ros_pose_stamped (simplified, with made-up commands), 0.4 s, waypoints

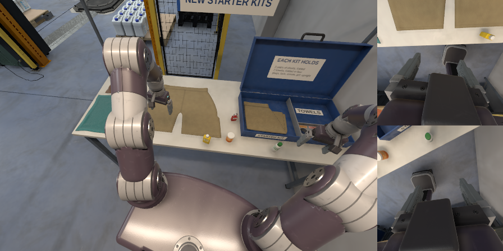R 471 -392 1116, 0 0 -100, 0 -100 0, 94. L 440 338 1109, 0 0 -100, 0 -100 0, 94. Base. Head 20 56. Camera 4 25 1729, 52 19 -83, 35 -94 0
right_pose: {position: {x: 0.4710, y: -0.3919, z: 1.1163}, orientation: {x: 1.000, y: 0.000, z: 0.001, w: 0.000}}
right_gripper: {position: 0.0940}
left_pose: {position: {x: 0.4397, y: 0.3384, z: 1.1086}, orientation: {x: -1.000, y: 0.000, z: 0.000, w: 0.000}}
left_gripper: {position: 0.0940}
base: {forward: 0.0000, left: 0.0000, turn_left: 0.000}
head: {pan: 0.353, tilt: 0.986}

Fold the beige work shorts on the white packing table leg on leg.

right_pose: {position: {x: 0.4739, y: -0.3925, z: 1.1147}, orientation: {x: 1.000, y: 0.000, z: 0.000, w: 0.000}}
left_pose: {position: {x: 0.4425, y: 0.3377, z: 1.1076}, orientation: {x: -1.000, y: 0.000, z: 0.001, w: 0.000}}
base: {forward: 0.0497, left: -0.0140, turn_left: 0.128}
